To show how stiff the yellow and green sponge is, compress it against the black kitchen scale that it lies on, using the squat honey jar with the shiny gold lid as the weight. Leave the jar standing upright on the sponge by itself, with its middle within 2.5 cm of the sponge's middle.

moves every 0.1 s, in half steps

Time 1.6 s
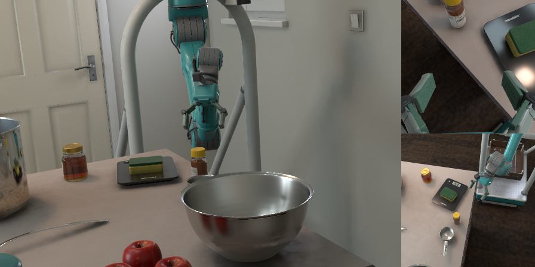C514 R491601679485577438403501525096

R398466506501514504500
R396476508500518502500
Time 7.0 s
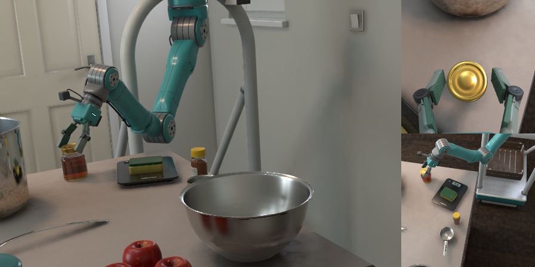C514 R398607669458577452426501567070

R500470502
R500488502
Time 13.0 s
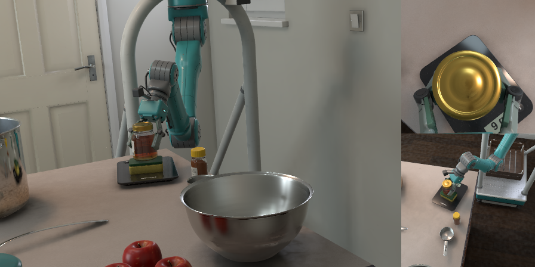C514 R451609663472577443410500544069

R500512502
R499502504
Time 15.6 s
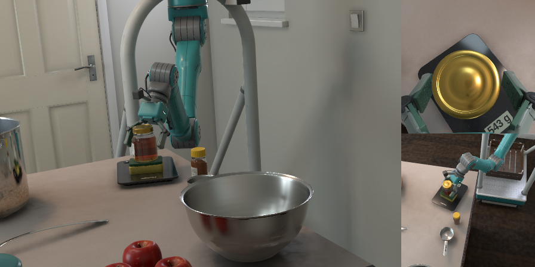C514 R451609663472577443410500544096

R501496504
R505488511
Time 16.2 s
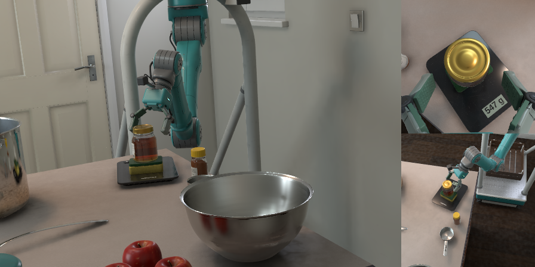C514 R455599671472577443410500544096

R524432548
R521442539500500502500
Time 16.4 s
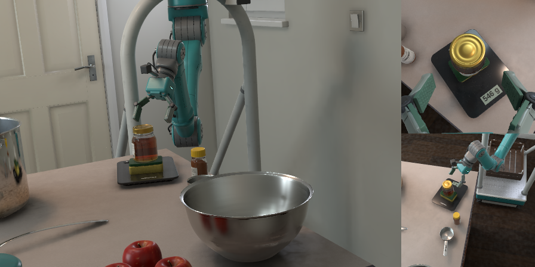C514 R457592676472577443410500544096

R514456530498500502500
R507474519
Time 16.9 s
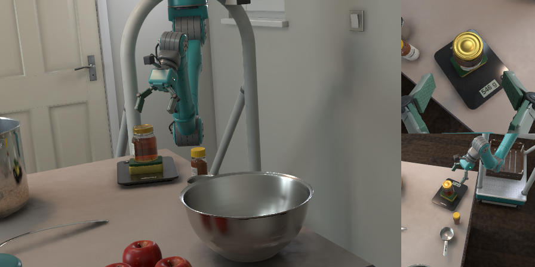C514 R459588679471576442410500544096

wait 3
R498496502
hold
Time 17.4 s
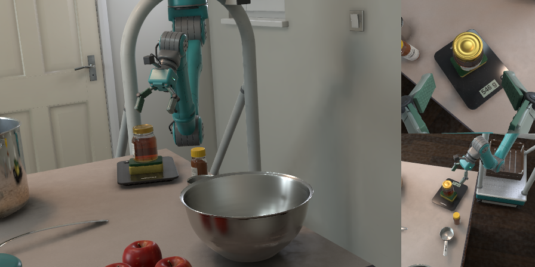C514 R458587679471576442410500544096

hold
hold
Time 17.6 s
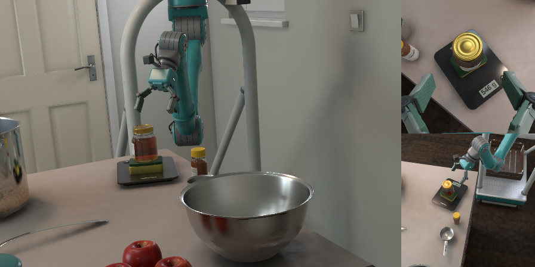C514 R458587679471576442410500544096

hold
hold
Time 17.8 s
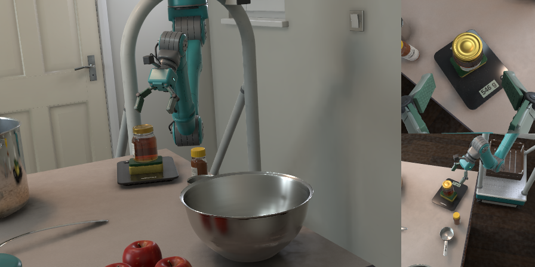C514 R458587679471576442410500544096

hold
hold
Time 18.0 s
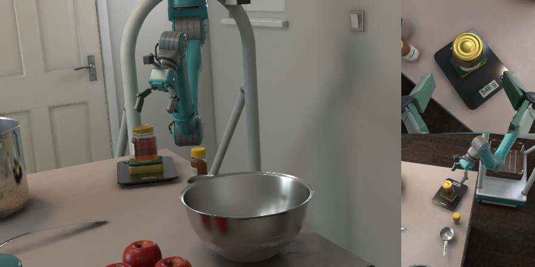C514 R458587679471576442410500544096

hold
hold
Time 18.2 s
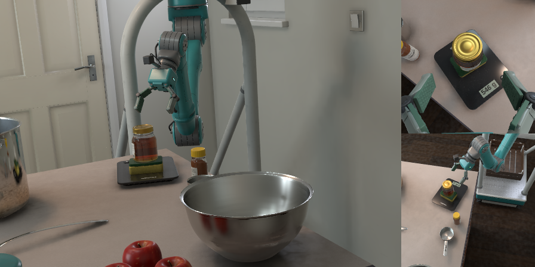C514 R458587679471576442410500544096

done
